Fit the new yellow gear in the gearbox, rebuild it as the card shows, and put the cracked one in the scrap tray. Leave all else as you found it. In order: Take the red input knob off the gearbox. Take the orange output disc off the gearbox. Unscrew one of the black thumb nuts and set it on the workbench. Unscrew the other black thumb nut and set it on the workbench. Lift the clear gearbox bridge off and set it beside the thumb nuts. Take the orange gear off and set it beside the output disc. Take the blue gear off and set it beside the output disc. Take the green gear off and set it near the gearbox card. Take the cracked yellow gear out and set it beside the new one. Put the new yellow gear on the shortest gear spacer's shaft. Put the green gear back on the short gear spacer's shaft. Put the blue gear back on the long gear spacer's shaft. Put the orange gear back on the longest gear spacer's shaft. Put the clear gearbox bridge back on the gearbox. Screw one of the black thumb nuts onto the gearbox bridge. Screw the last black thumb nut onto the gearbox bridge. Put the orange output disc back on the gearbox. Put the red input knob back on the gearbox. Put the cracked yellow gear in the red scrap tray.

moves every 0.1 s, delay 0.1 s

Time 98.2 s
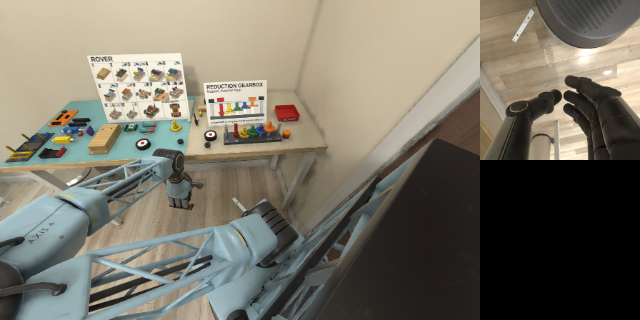C550 R440679334500600495483495402002t500491673i530517678m500517677r470518677e436552237

R500519500e500519500
R500519500e500519500
R500519500e501519500
R500520500e500520500
R501520501e500520500
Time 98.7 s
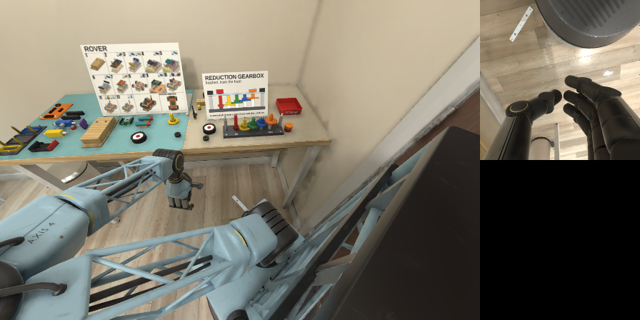C550 R440679334500600495483495402002t500491673i530517678m500517677r470518677e436552236

R501518501e501520500
R500516500e503519498
R500513499e503516497
R500509500e501511499
R500506500e500506500
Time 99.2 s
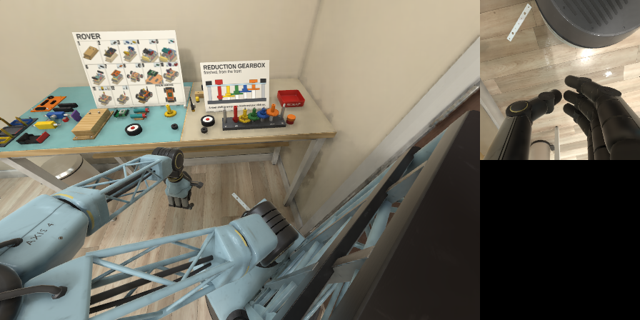C550 R440677334500600495483495402002t500491673i530517678m500517677r470518677e437552236

hold
hold
hold
R500502500
R500508500e500509500
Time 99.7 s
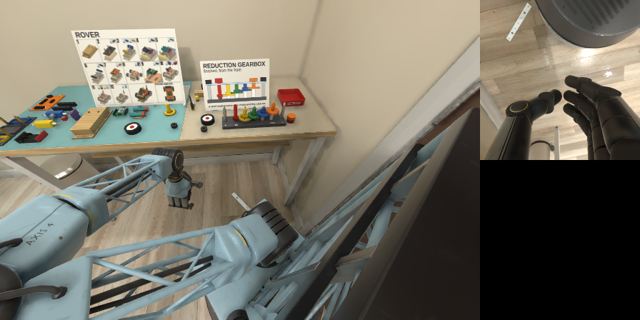C550 R440677334500600495483495402002t500491673i530517678m500517677r470518677e437552236

R500517500e500517500
R500523500e499522501
R500525501e497522502
R500524501e498522502
R501522500e500521500
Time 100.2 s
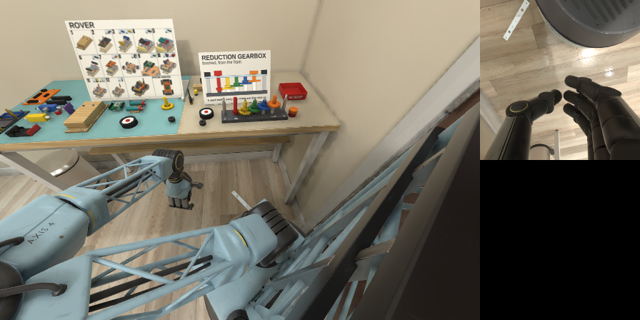C550 R440679334500600495483495402002t500491673i530517678m500517677r470518677e436552237

R500520500e501521499
R500515500e503520497
R500507500e503512498
hold
hold
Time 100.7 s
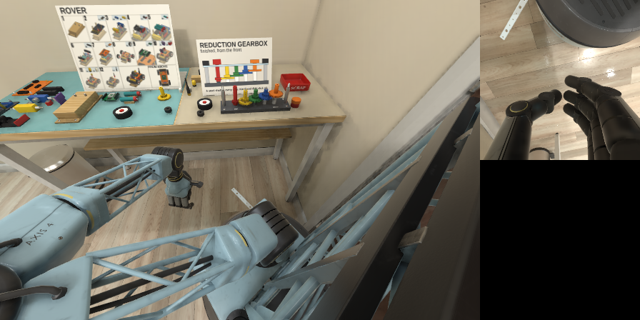C550 R440676334500600495483495402002t500491673i530517678m500517677r470518677e437552236

hold
hold
hold
Rt500491504i500513504m500509503r500513504
Rt500465511i500541507m500531507r500540507
Rt500437509i500575498m500556505r500574498
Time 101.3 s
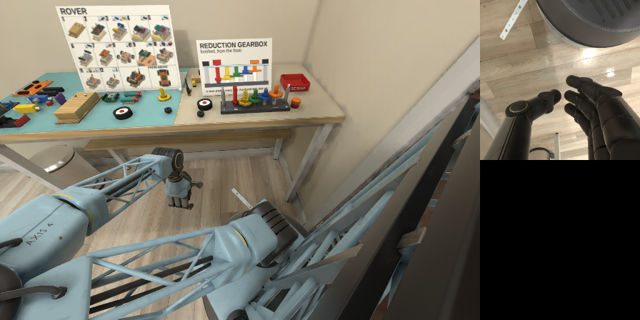C550 R440677334500600495483495402023t500482678i530532683m500527681r470533682e437552236

Rt500429499i500589478m500561497r500582482
Rt500447493i500565473m500544493r500557480
Rt500468491
Rt500484494i500513490r500516489
Rt500493497i500506495r500512490
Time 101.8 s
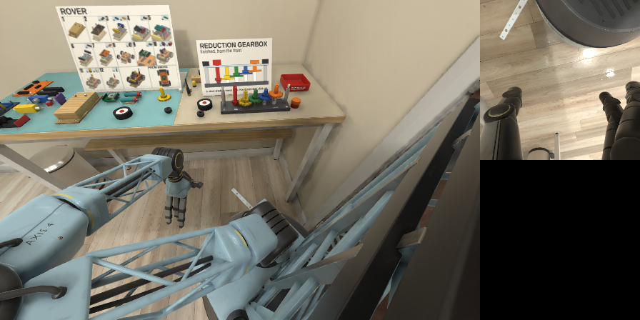C550 R440677334500600495483495402152t500410677i530622659m500589678r470616664e437552236

R499502499t500498499m500499500
R494516488t500504500m500495500
R487531476t500507500m500491500
R483539469501499500500t500510500m500490500
R483541469t500510500m500490500e495525476
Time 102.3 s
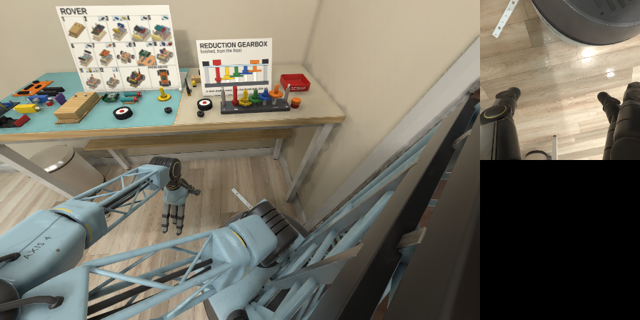C550 R436688325500600495483495401142t500416676i530621660m500580678r470624657e436557230

R483541470501499500500t500509500m500490500
R483542471t500507500m500490500
R484542472500499501500t500506499m500489500e493527482
R485544473500499501500t500506499m500489500e492531482
R486546476t500507499m500489500e491533485
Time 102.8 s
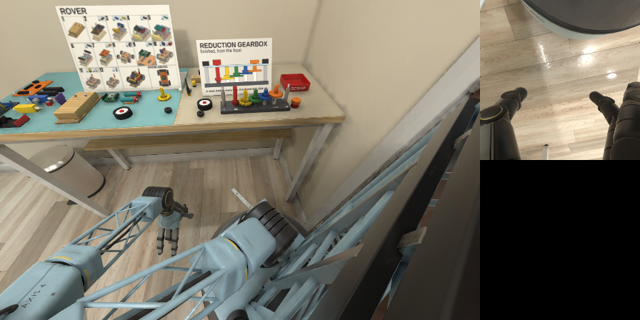C550 R427711310501600497485497401114t500427676i530621660m500564678r470624657e432573219

R487548480500499501500t500508500m500489500e489535489
R489550486500499501500t500509500m500489500e486539493
R492551493501499501500t500509500m500489499e484543496
R498551504t500509500m500488494e479547505
R503549515500499501500t500509500m500488489e475549514
